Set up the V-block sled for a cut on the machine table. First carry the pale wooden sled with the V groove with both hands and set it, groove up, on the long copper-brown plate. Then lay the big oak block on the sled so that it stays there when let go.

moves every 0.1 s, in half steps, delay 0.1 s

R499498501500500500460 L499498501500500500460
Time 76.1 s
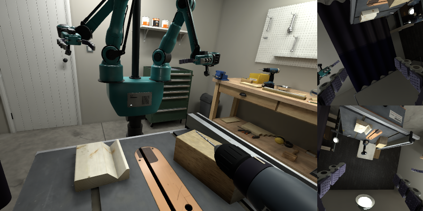C520 R410509446565529429574498567116e445430515 L541515452429507430569487429116e539435526

R502502487501490501460 L488502487504504499460
R511508464502476506460 L474508464510510496460
R521518430504460510500 L453518435519516491460
R527530398505448517500 L435528408528520486460
R534540376506446524500 L424536394534520481460
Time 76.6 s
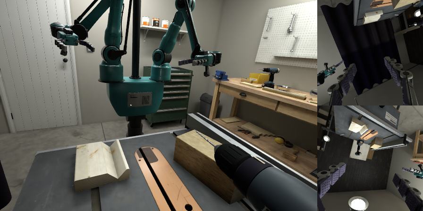C520 R413511439574533441563499578116e438429514 L537518445425514435564491424071e538435524

R536550366504450531460 L422542388538518474463
R540554365501456537460 L422548388539512468500
R540558368498462540460 L424550391536508462500
R539560369493468544467 L426554392531506456500
R536564369489472545500 L427556391527504452500
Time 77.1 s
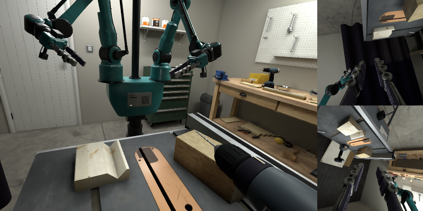C520 R421523410579552469531508595029e419429498 L520528420424545453554501416026e529435516

R536568369486474547500 L430560391520502447500
R534572370482474549500 L430562391513500446500
R534574370479476548500 L431566393505500445500
R534576373476476548500 L433566394497500446500
R534578376475476547500 L434570396492500449500
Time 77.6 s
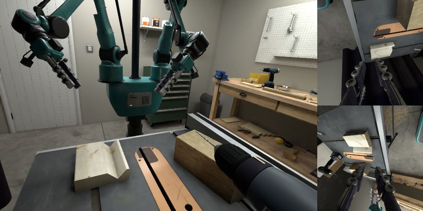C520 R428538382563574477506525597028e416434479 L505542396447576462551492414026e520438506

R534580376475476547500 L434572396486500451500
R533584377473478545500 L435576397483500454500
R532588380473478542500 L436578399478502458500
R530590390474480537500 L440580406478502463500
R527590398477482531500 L445578415479502470500
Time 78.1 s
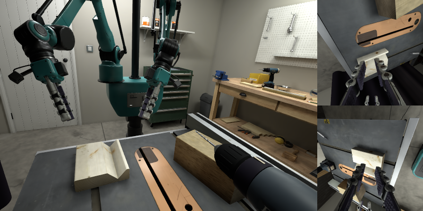C520 R435557355542586472478540589028e420444460 L491559374474585454543468416026e510447490

R522580416482486524500 L454572431483502478500
R518566436486490518500 L465560448485502484500
R512544460489494512500 L479542468491502490500
hold
hold
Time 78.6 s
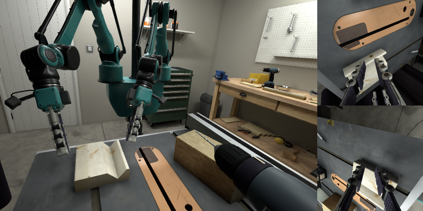C520 R439573340532588465464545582028e424456445 L483573360485583446536453419026e502460478

R501498501
hold
hold
hold
hold
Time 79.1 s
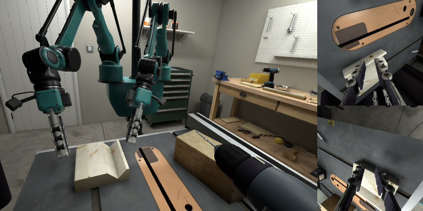C520 R440574339531588465464546581028e424457444 L483573360486583446535453419026e502461477

R500492506 L501494504
R500490506 L501492504
hold
hold
hold
R504520502 L501522501
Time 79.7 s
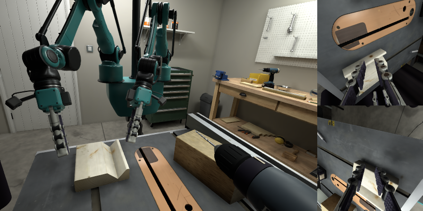C520 R439573340531588464464546581028e424456445 L483573360486583446535453419026e502460477

R507544502 L500546500497500500500
R510562502 L496562496
R514558504 L492558494
R519538510 L485538492
R523518514 L478518493
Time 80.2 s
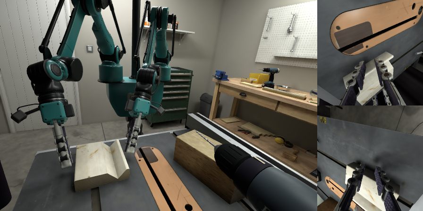C520 R441583340531588464464546581028e424462440 L482583359486582445535452420026e501466473

R519502512
R512494508 L490494498
R511486506 L493486498
R511474506 L493476498
R511458506 L492460500
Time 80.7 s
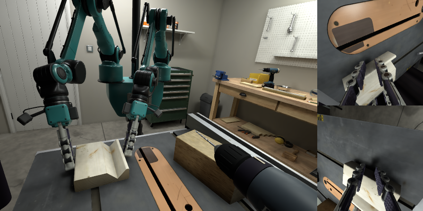C520 R443584340530588464464546582027e426462440 L481584358487583445535452419026e499468471

R512448508 L493448501
R511448506503498497500 L491446502
R511454506 L492454500
R511468506 L492470500
hold
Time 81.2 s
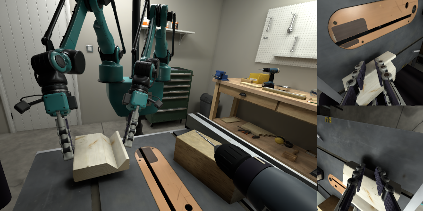C520 R443575341530589464464545582027e426457444 L481575359487583445535452419026e500463475

R511490506500498497500
hold
hold
R529486509500496497500 L510488505497498503500
R550482511502494496500 L529482512497496503500
R584480516502488496500 L560482522498492504500
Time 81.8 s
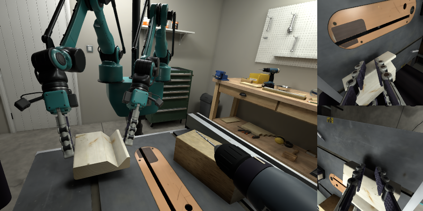C520 R444574341530588464464545582027e426456445 L482574359488583445536452420026e500462476

R609484521502484496500 L582486529500488503500
R629490522500480497500 L599490535500484503500
R636496521500480497500 L603496537499482501500
R635508522502480496500 L601508536497482503500
R623520521502480496500 L593522532497484503500
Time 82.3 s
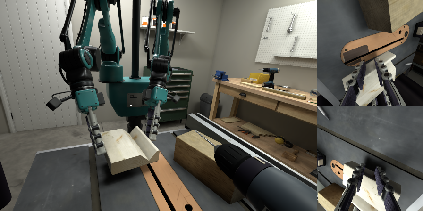C520 R466573343533589467455545577027e434455446 L501573366493583444544452424026e507457480

R598538520 L569540524500488503500
R570550515502490496500 L546552515
R540550512 L519552507
R523542511 L504542502
R512524508 L499524501497500503500
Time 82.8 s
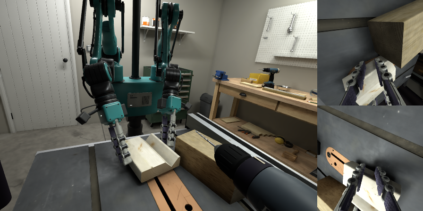C520 R480582345535589470450545574027e441461442 L514582370497583444549452427026e512460477

R507508507 L497508503
R503498503 L501500504
R499496501 L505498506
R496494498 L508494506
R495490497 L509490508
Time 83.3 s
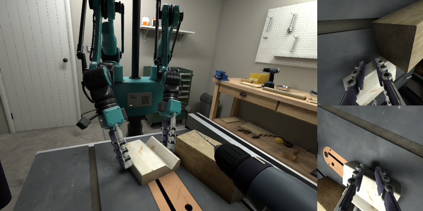C520 R480585345537588471450545574028e442464440 L515585370496582443550452428026e513462475

L507488507500500500500
R499490501 L504492504
hold
hold
hold
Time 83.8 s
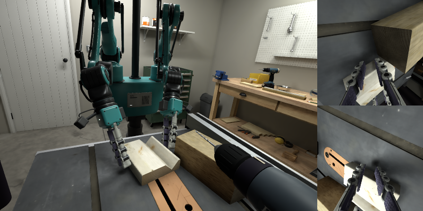C520 R480584345537588471450545574028e441464440 L516584371496582443550452428026e514461476

hold
R501472504 L500472503
R500444503 L500442503499502499500
R498408504497498503500 L501406504500510492500
R488386508497498505540 L503382503501520480540
R464380513494500508540 L513372494504538462540
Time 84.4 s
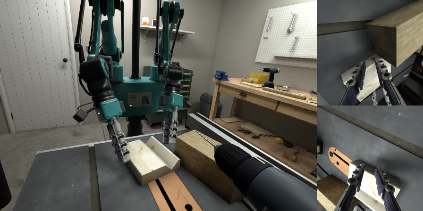C520 R480577345537588471450545574028e440459443 L516577371497582443548452427026e513456480

R434392519491502511540 L527374482506552447540
R402422528488506513540 L546396464509562435540
R380454534488508516540 L564422448512566433540
R367478538489510518540 L579454438515566430537
R365490537489510518540 L588476430518566430500
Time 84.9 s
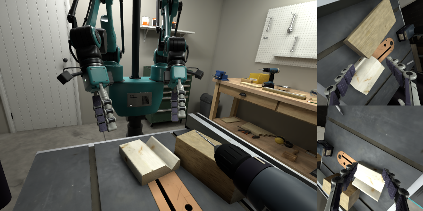C520 R462557350528589464447546572073e433444460 L524552365509585449493449414101e513449488

R373494535491512516533 L590498430522564432500
R385496533492512515500 L589514432524562433500
R405496528495512512500 L577540439525558441500
R428498524497510508500 L564562451524554446500
R455498516 L541570471519542459500
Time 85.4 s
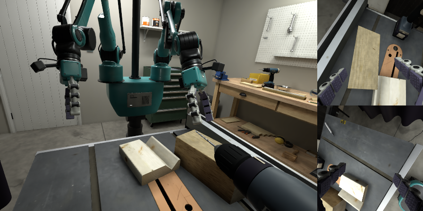C520 R439556355516589457448545573115e428440465 L540553351526585455440478423116e515460478

L521564487514530471500
R494496505 L507542499507518483500
L503518503503508492500
L501502504
hold
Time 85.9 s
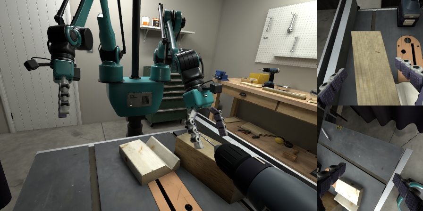C520 R433556357514589456449544574115e426439467 L545565347534584457422500438116e516469470

hold
hold
L504522496
L509546489
L512564484
L514564482501500501500
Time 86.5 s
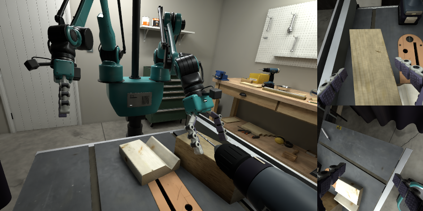C520 R433556357514589456449544574115e426439467 L546570346534584457422500438116e516472469

L511550488
L507536493
L504518499
hold
L501500501
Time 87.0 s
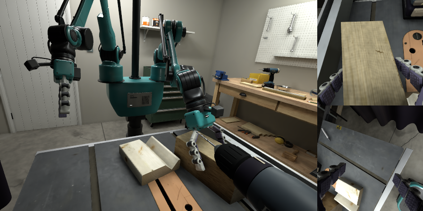C520 R433556357514589456449544574116e426439467 L548580343534584458422500438116e517481464

L501498501500500500460
L501496501500500500460
L500496503500500500460
hold
hold
hold
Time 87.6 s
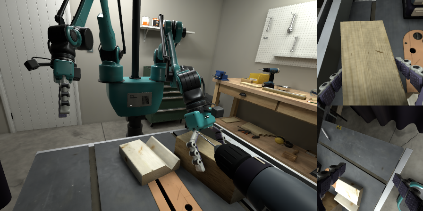C520 R433556357514589456449544574115e426439467 L548580343534584458422500438116e517482464

hold
L503496503499500501460
L503496503499500501490
L503496503499500501490
L503496503499500501490
L503488503
L503478503
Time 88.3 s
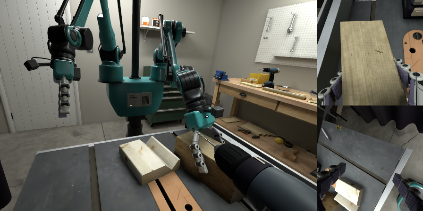C520 R433556357514589456449544574115e426439467 L548580343534584458422500438094e517481464

L501460501
L500438503
L497422505
L497410508
L498422507
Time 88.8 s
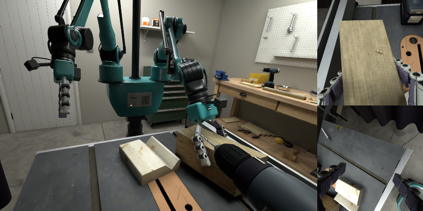C520 R433556357514589456449544574116e426439467 L548572343533584457422499438095e517477466

L500438506
L501462504
hold
hold
hold
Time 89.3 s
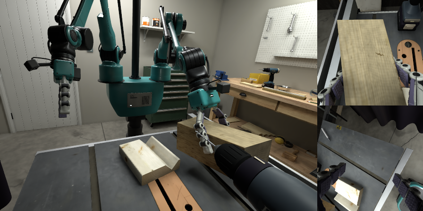C520 R433556357514589456449544574115e426439467 L548564343533584457422499438095e517472469

hold
hold
hold
L498488507
hold
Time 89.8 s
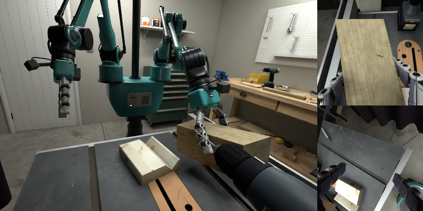C520 R433556357514589456449544574115e426439467 L548564343534584457422499438095e517472469

hold
L481488509
L461488510503502500500
L431488513505504503500
L411488515507504505500
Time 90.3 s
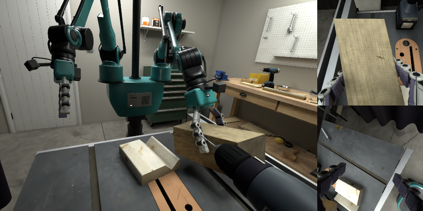C520 R433556357513589456449544574115e426439467 L544564343533584458422500438095e516471469

L394488517508504506500
L387488518508504506500
L386488519507506505500
L386488519504506504500
L387488520
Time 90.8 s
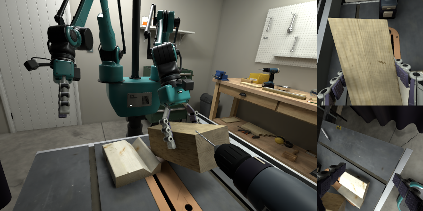C520 R433556357514589456449544574115e426439467 L522564346529588461419501441095e508470470

L390490520500506503500
L397494519
L411500517500504500500
L433510514500502500500
L451518511500502500500
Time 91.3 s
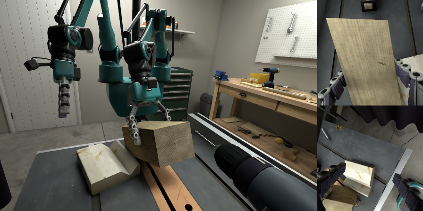C520 R433556357514589456449544574116e426439467 L500565349527588461418500443095e498469471

L473522508
L487518506
L495510507
hold
hold
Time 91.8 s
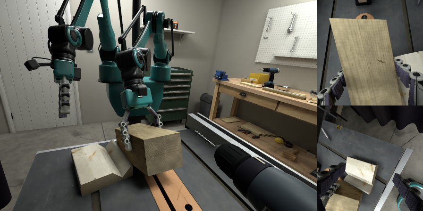C520 R433556357514589456449544574115e426439467 L495570349526588461417500444095e496472470

hold
hold
L500496503499500499521
hold
hold
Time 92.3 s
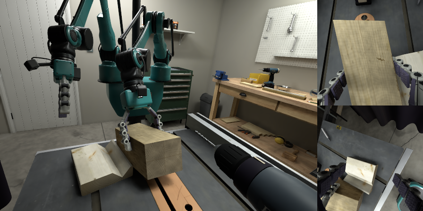C520 R433556357514589456449544574116e426439467 L495570349527588461417500444103e496472470

hold
L500488506
L497468511
L490438522
L486412529
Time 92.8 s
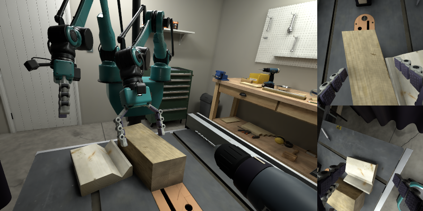C520 R433556357514589456449544574116e426439467 L495568350527588460417500444116e495471470

L484398539
L486394547
L491398559
L496404565
L500416567
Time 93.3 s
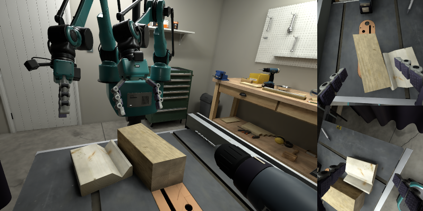C520 R433556357514589456449544574115e426439467 L491547359527588460417500444116e495457481

L502430560
L503450546
hold
hold
hold
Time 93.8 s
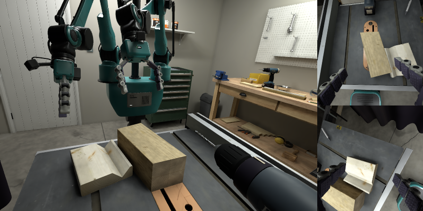C520 R433556357514589456449544574115e426439467 L492536369527588460417500444116e497447492

hold
L501496504
L501498501
L504514486
L507536469500498500500
L513568451499494499500
